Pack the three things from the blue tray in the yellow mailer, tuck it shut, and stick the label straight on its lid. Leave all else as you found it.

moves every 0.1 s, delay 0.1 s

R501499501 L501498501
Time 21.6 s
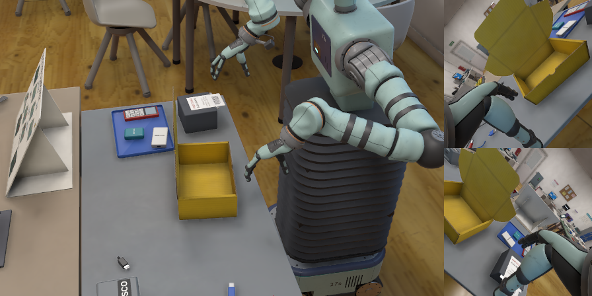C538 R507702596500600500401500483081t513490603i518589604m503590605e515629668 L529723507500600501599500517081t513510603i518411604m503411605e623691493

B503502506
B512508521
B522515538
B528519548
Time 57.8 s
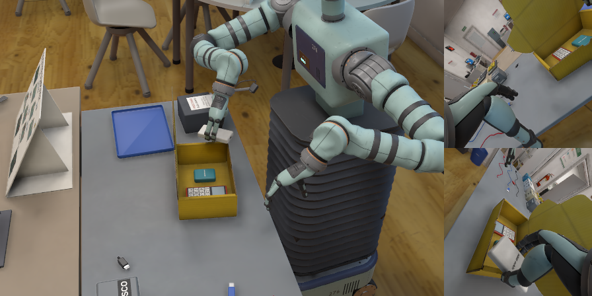C538 R495728554489599506465502406043t513511604i518566605m503566605e486704642 L539723483500600501594500534081t513510603i518411604m503411605e634691486

R491500447499478500500
R492500449498479500500
R494500459498484501500
R495499471498489501500
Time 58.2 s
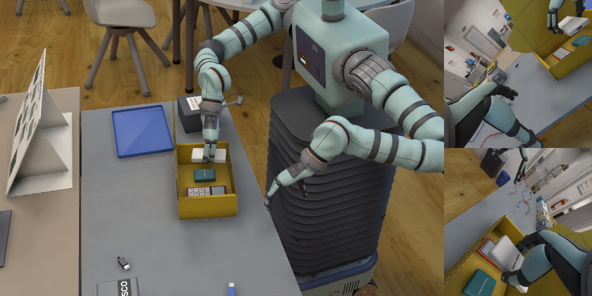C538 R491729531489599503497503400043t513511604i518566605m503566605e493700625 L539723483500600501594500534081t513510603i518411604m503411605e634691486

R498499485498493501500
hold
hold
hold
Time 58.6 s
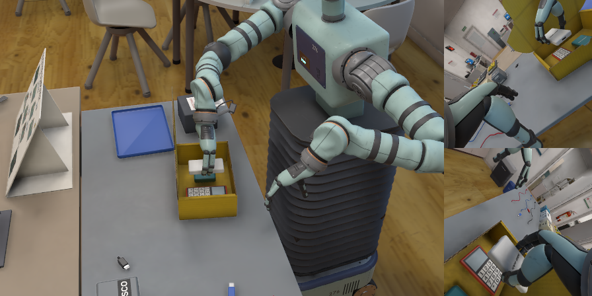C538 R490729523488599500508501400043t513511604i518566605m503566605e497698618 L539723483500600501594500534081t513510603i518411604m503411605e634691486

hold
hold
R500510501
R500522502
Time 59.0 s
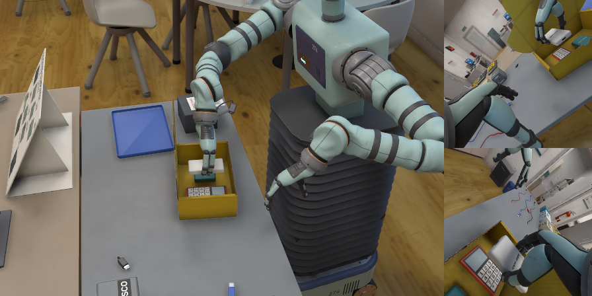C538 R490730522488599500508501400043t513511604i518566605m503566605e497698618 L539723483500600501594500534081t513510603i518411604m503411605e634691486

R500531502500499500500
R500535502
R501530502
R500521502
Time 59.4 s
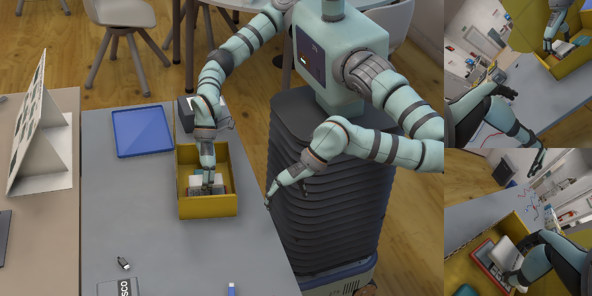C538 R489744523488599500509501400043t513511604i518566605m503566605e499704618 L539723483500600501594500534081t513510603i518411604m503411605e634691486

R501514501
R501509501
R501504502
hold
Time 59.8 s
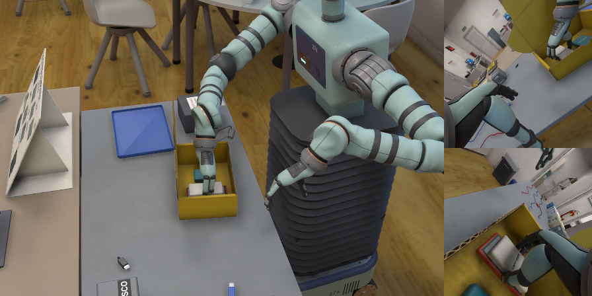C538 R489751523488599500509501400043t513511604i518566605m503566605e501708618 L539723483500600501594500534081t513510603i518411604m503411605e634691486

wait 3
Rt501513498i499492499m501495499
R501498501t500504500i500497500m500498500
Rt500499500i500501500m500501500
Rt500499500i500501500
Rt500499500i500502500m500502500
Rt500498500i500502500m500503500
Rt500495500i500506500m500506500
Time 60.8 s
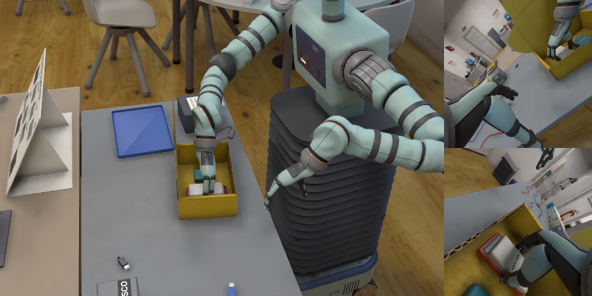C538 R489751523488599500509501400047t513508605i518568605m503568606e501708618 L539723483500600501594500534081t513510603i518411604m503411605e634691486

Rt500494500i500507500m500507500
Rt500496500
Rt500499500
hold
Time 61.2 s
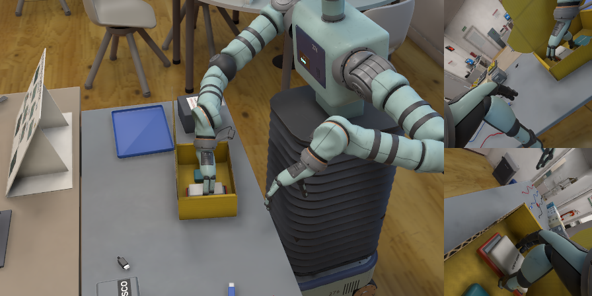C538 R489751523488599500509501400059t513503605i518575605m503575606e501708618 L539723483500600501594500534081t513510603i518411604m503411605e634691486

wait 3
R502497501
R501490501
R500480502500499500500
R500467502
R500457502
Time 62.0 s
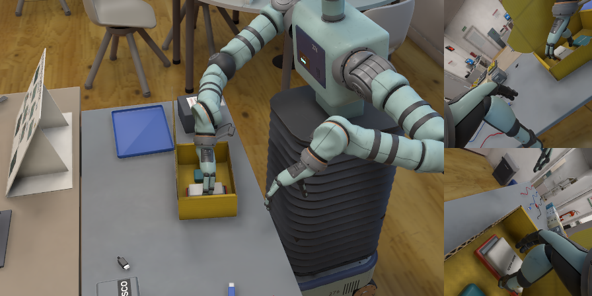C538 R489747523488599500509501400059t513503605i518575605m503576606e500707618 L539723483500600501594500534081t513510603i518411604m503411605e634691486

R501451507
R502451516
R503463532
R503477547
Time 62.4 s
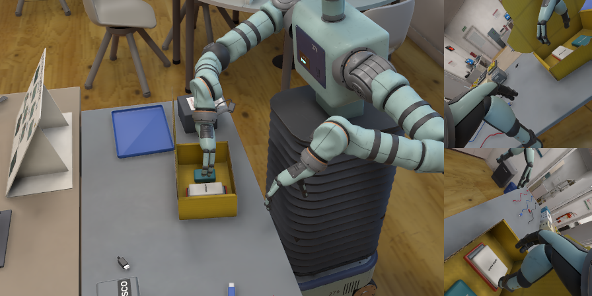C538 R490727526487599500510501400059t513503605i518575605m503576606e495699621 L539723483500600501594500534081t513510603i518411604m503411605e634691486

R503485553
R504488554
R505489554
R505489552
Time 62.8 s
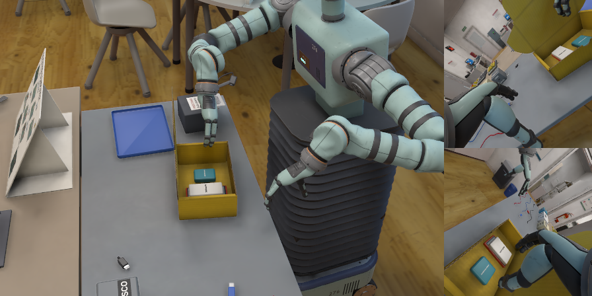C538 R491719547487599499510500400059t513503605i518575605m503576606e486700639 L539723484500600501594500534081t513510603i518411604m503411605e634691486

R503491542
R502494530e497500524
R502497517e500502512
hold
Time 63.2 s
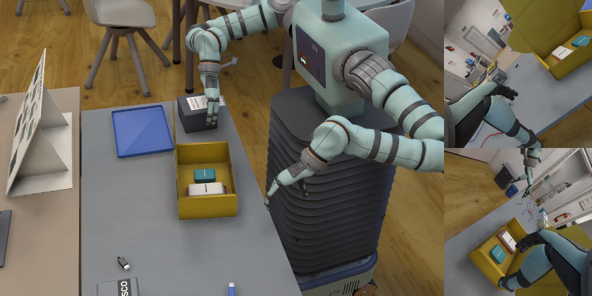C538 R492716565487599499510500400059t513503605i518575605m503576606e482699655 L540723483500600501594500534081t513510603i518411604m503411605e635691486

hold
hold
B500501500
B500506497
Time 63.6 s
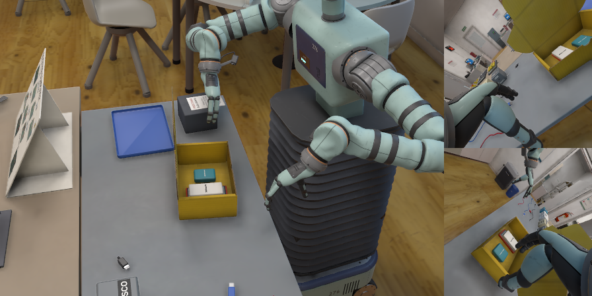C538 R492716566488599500510501400059t513503605i518575605m503576606e482699656 L539723483500600501594500534081t513510603i518411604m503411605e634691486

B499515493
B498525488
B497535484
B497545480
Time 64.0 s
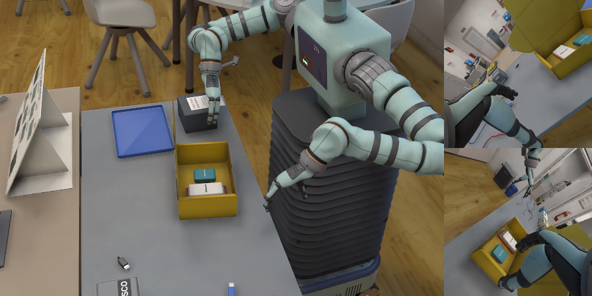C538 R493716564488599500508500400059t513503605i518575605m503576606e486699652 L539722480500600500595500532081t513510603i518411604m503411605e634691479

B496553476
B496558473
B496562471
B496564470
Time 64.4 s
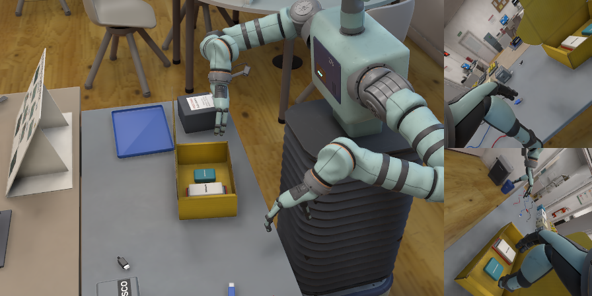C538 R499716549488599501500501400059t513503605i518575605m503576606e498699639 L539723462500600501597500525081t513510603i518411604m503411605e633691456

B496565470
B496565470
B496562472
B497557474
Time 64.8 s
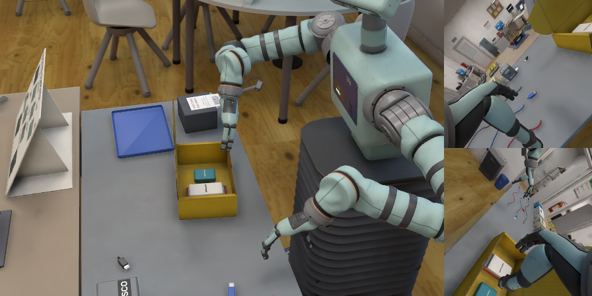C538 R505716531488599502491501400059t513503605i518575605m503576606e511699621 L536723441500600501599500516081t513510603i518411604m503411605e629691426

B497551476
B497543480
B497534484
B498524489
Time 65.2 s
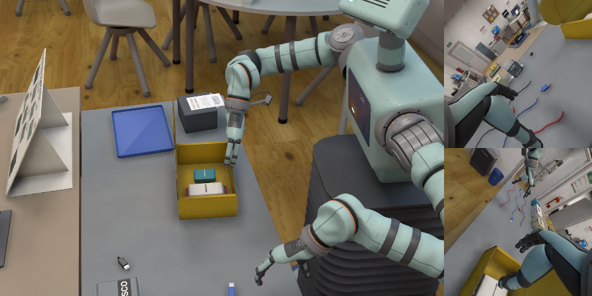C538 R507716516488599503484501401059t513503605i518575605m503576606e521700606 L532723424500600501600500508081t513510603i518411604m503411605e624691403

B499514494
hold
hold
hold
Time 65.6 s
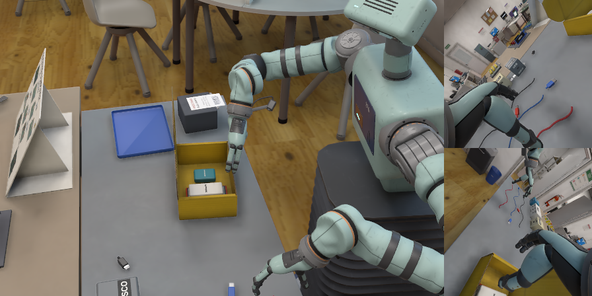C538 R508716512488599503482501402059t513503605i518575605m503576606e524700602 L531723419500600501600500506081t513510603i518411604m503411605e622691395

R501498500
hold
hold
hold
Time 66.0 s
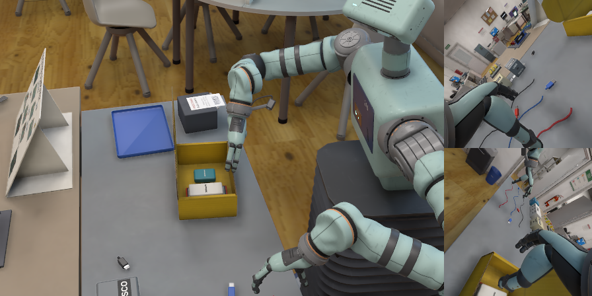C538 R508716512488599503482501402059t513503605i518575605m503576606e523699601 L531723420500600501600500506081t513510603i518411604m503411605e623691396

hold
hold
Lt500502500i500497499m500499500
Lt500508496i500491495m500494497
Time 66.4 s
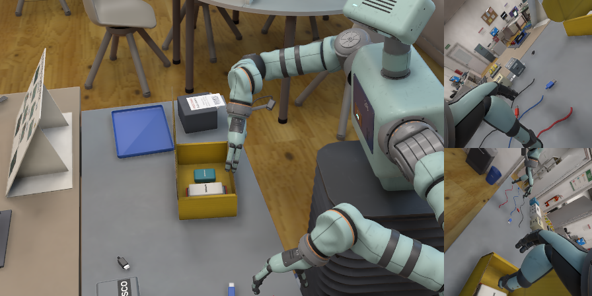C538 R508716512488599503482501402059t513503605i518575605m503576606e523699601 L531723420500600501600500506081t513510603i518411604m503411605e623691396

Lt499514492i500482489m500490494
Lt500516489i500484488m500483489
Lt500513490i500487490m500488491
Lt500508493i500492493m500491493
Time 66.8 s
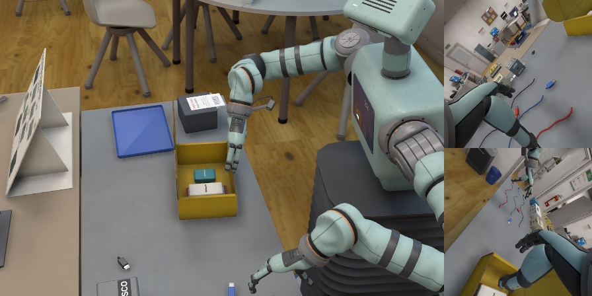C538 R508716512488599503482501402059t513503605i518575605m503576606e523699601 L531723419500600501600500506081t512523596i518397597m503400599e623691396

Li500496496m500494495
hold
hold
Rt500497500i500504499m500501499
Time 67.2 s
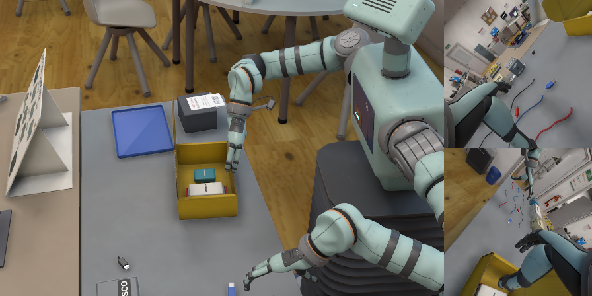C538 R508716512488599503482501402059t513503605i518575605m503576606e523699601 L531723420500600501600500506081t512531589i518390590m503390591e623691396

Rt500487499i500515496m500509498
Rt499477494i500526490m500521494
Rt500472487i500527488m500528490
Rt499479487i500521488m500525488
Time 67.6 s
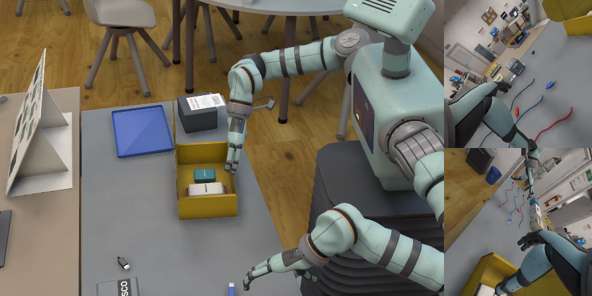C538 R508716512488599503482501402081t512491603i518590601m503585603e523699601 L531723420500600501600500506081t512531589i518390590m503389591e623691396

Rt500487490
hold
Rt501498497m500503498
Rt501501500i500498501m500498501 Lt500499501i500503502m500502501
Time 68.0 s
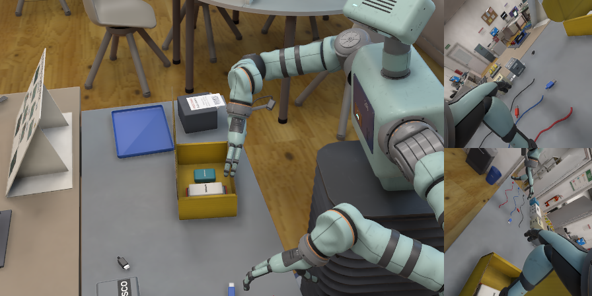C538 R508716512488599503482501402081t512469590i518610590m503610592e523699601 L531723420500600501600500506081t512531589i518390590m503389591e623691396

R501501508t500507505i500492506m500492506 L498496508501502501500t500493506i500508507m500508506
R500505517499501501500t500512509i500488509m500488509 L494493517503505503500t500489508i500513509m500512509
R498511528499503501500i500489509m500488509 L488489528505509505500t500490508i500513509m500512509
R497515538499504501500t500507505i500489508m500489507 L483486538507512506500t500493505i500507505m500505504
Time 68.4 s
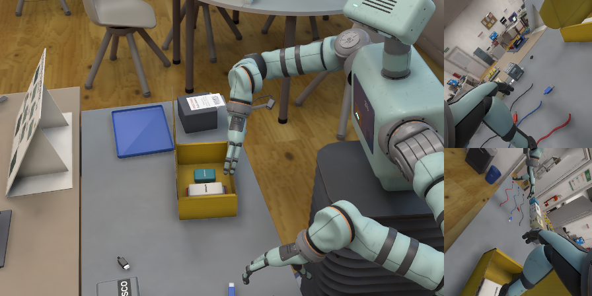C538 R508718517487599503480500402081t513477596i518601597m503601598e525701605 L528721424497600504600503501081t512524595i518400597m503398598e621691395

R496517542499504501500i500494503m500495503 L481485543509513507500i500504502m500505503
R497519541499504501500t500504502i500494503m500496502e524518535 L481485544509514508500t500496502i500502501e473503498
R499520528t500505503e521518523 L481485543509514508500t501500500i500506502m500504501e471506500
R500519513t500502501i500495502m500497501e514515510 L480484543510514508500t500505496i500501500m500501500e468507501
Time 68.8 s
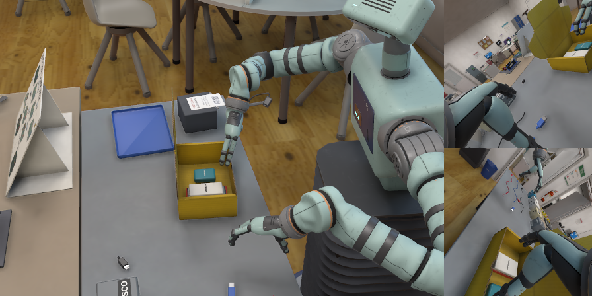C538 R506726534486599502475498403081t513484600i518593602m503593603e534708621 L519715443489598517597514482081t512517600i518406601m503404602e611690394

R500512504t500494496i500499500m500499500 L480484543510514508500t500499500m500500501e465511503
Rt500501500 L480485543509514508500t500493503i500502501m500501501e461517507
Rm500501500 L479485544509514508500t500482506i500510503m500505501e460522510
R501498501t502505503 L480484544510514508500t500503498i500498499m500501500e460525514
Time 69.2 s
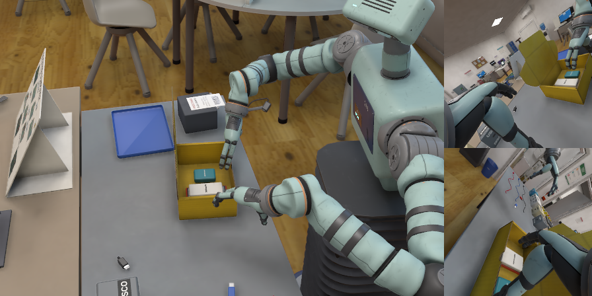C538 R506731536486599502475498403081t513483600i518591603m503592604e537712623 L510709462484593533589528465081t513515601i518409602m503406603e596694395

L480483544510514508500t500504499i500495499m500499500e458526519
Rt501501500 L479482543509514508500t500506498m500497500e456525523
Rt499500500 L478480542509515508500t501501500
L477479541509515508500
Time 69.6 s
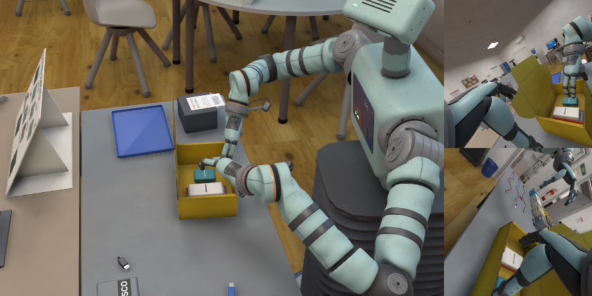C538 R506731536486599502475499403081t514487602i518591603m503592604e537712623 L500702481483586548576543452081t513515601i518405602m503406603e577703403

L476477540509514508500t500501500
L477476539510513508500t499500500
L477475538510514508500
L475475537509514508500
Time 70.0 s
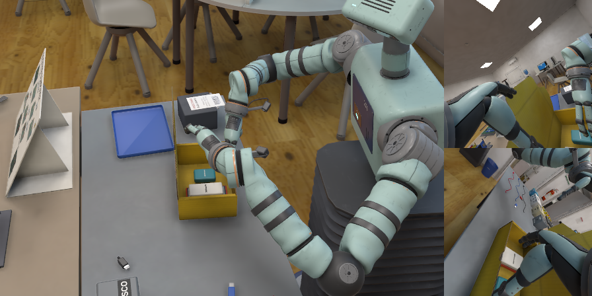C538 R506731536486599502475499403081t513486602i518591603m503593604e537712623 L489692499486576563559558444081t513516601i518406602m503405603e559709415

L470480531507511507500
L464487523506508505500
L467494513504505503500
L475500504
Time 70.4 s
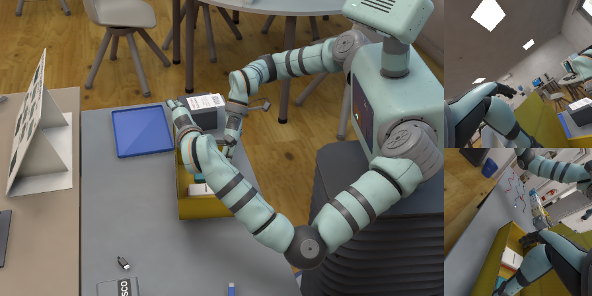C538 R505731536486599502475498403081t513486602i518591603m503593604e537712623 L475685511491568572544568442081t513515601i518406602m503405603e544709433

L486501499
L496499499
hold
hold
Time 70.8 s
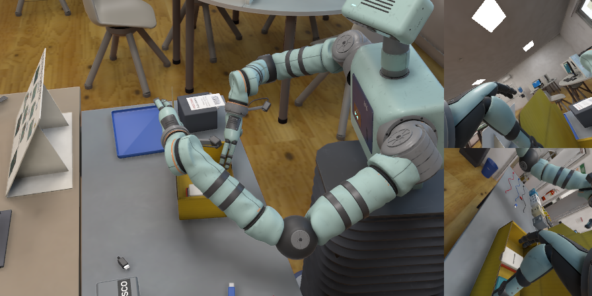C538 R506731536486599502475498403081t513486602i518591603m503593604e537712623 L469685511491568573544569442081t513515601i518406602m503405603e540707438

hold
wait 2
L502497500
hold
hold
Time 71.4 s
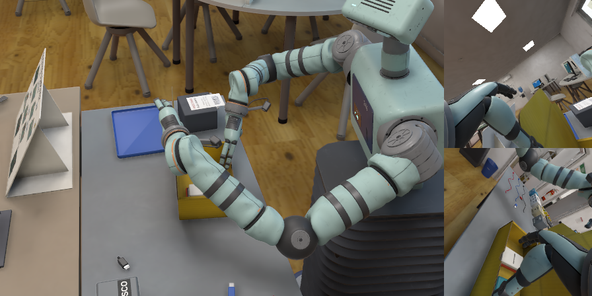C538 R506731536486599502475498403081t513486602i518591603m503593604e537712623 L469685511490568573544569442081t513515601i518406602m503405603e540707438

hold
R501513499 L501513498
R501526498500498501500 L501526497
R501525499500496501500 L501524498
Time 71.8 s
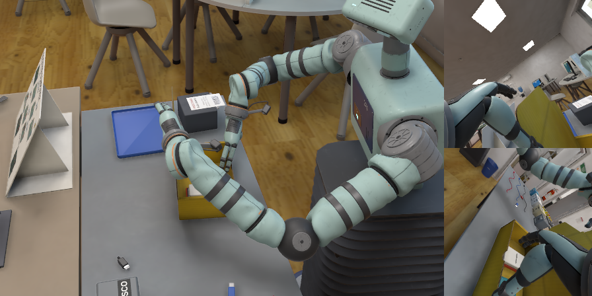C538 R506735536486599502475498403081t513486602i518591603m503593604e538713623 L470690510490568573544569442081t513515601i518406602m503405603e541708438

R501518500500494500500 L501516500500502502500
R501509501500493500500 L505508501498508509500
R501502501500493500500 L509502501497514516500
L510500501497515517500
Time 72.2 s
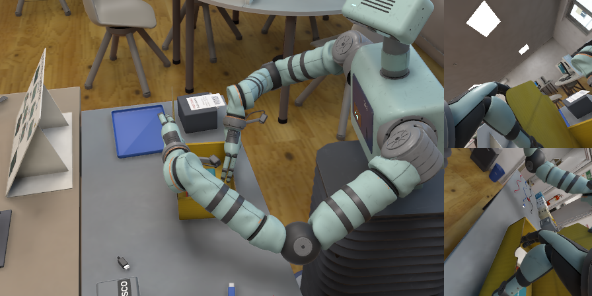C538 R506742536486599501484498401081t513486602i518591603m503593604e541718623 L471696510490568573532571438081t513515601i518406602m503405603e542713440

L511501501497514516500
L512502501496513516500
L512503501496512516500i501501500
L511504501494511515500i501502500
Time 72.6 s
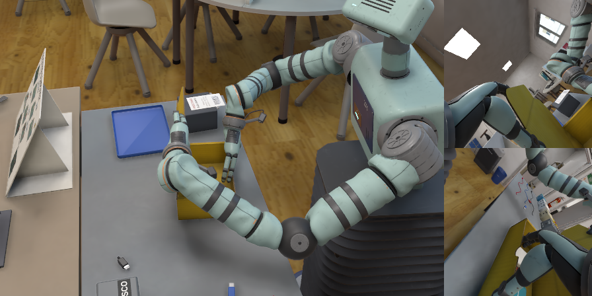C538 R506742536486599500486498401081t514487602i518592602m503593604e541718623 L475697511488569572500572431081t516515601i517405601m503405603e541713443

Rt499501500 L509505500492511514500t495501499i502502500
L508506500489510514500t493502498
Rt498500499i501499501 L508507501487508514500t491504498i503504502
Rt497500499 L507509500484506512500t490505498
